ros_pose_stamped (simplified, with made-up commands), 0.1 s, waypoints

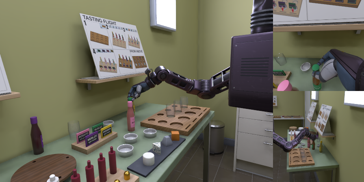R 569 96 983, 3 67 -74, 100 -5 0, 7, tips 13 25 104, 13 52 105, 5 37 56, -8 34 50, -18 33 45. Base. Camera -90 658 1178, 73 -67 -18, -68 -73 -4
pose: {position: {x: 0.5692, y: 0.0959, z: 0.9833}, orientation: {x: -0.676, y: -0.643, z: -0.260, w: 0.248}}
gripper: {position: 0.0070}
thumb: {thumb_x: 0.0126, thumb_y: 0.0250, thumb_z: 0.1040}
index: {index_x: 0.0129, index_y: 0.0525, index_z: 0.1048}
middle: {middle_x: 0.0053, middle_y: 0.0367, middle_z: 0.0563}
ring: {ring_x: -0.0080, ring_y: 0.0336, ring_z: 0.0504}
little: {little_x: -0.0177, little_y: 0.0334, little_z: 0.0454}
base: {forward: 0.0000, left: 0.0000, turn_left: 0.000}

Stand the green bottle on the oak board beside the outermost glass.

pose: {position: {x: 0.5688, y: 0.0963, z: 0.9832}, orientation: {x: -0.679, y: -0.640, z: -0.261, w: 0.247}}
gripper: {position: 0.0000}
thumb: {thumb_x: 0.0167, thumb_y: 0.0531, thumb_z: 0.0912}
index: {index_x: 0.0178, index_y: 0.0269, index_z: 0.0924}
middle: {middle_x: 0.0053, middle_y: 0.0368, middle_z: 0.0545}
ring: {ring_x: -0.0080, ring_y: 0.0336, ring_z: 0.0487}
little: {little_x: -0.0177, little_y: 0.0333, little_z: 0.0438}
base: {forward: 0.0001, left: -0.0004, turn_left: -0.001}
